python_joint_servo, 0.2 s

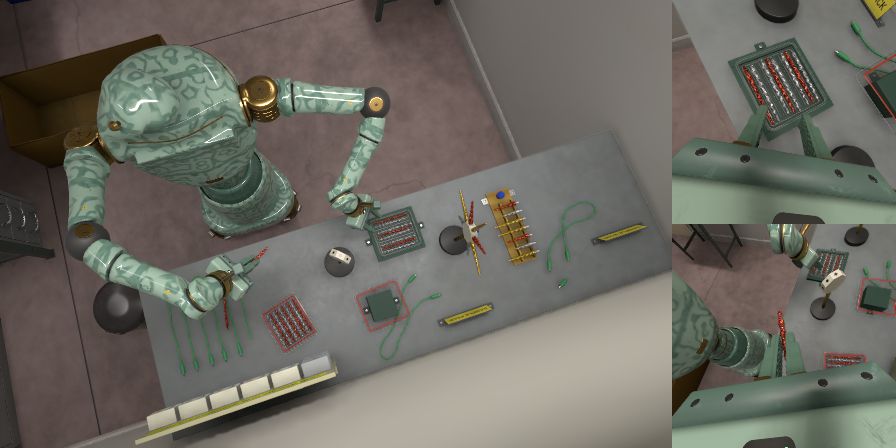R joints 123 4 -113 61 -44 87 -102, 496 88 350, -33 57 -75, 86 50 -1, 7. L joints 99 76 -120 118 60 -87 -42, 452 480 88, 39 48 -79, 79 -62 1, 46. Torso joints 302. Base. Camera 670 263 1463, -18 6 -98, 30 95 1
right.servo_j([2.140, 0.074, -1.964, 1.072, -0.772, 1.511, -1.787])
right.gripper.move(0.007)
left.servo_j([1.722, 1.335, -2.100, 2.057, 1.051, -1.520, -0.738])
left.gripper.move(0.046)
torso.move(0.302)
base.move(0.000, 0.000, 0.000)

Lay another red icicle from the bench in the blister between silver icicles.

right.servo_j([2.139, 0.073, -1.962, 1.069, -0.771, 1.506, -1.786])
right.gripper.move(0.005)
left.servo_j([1.713, 1.301, -2.117, 2.155, 0.975, -1.506, -0.770])
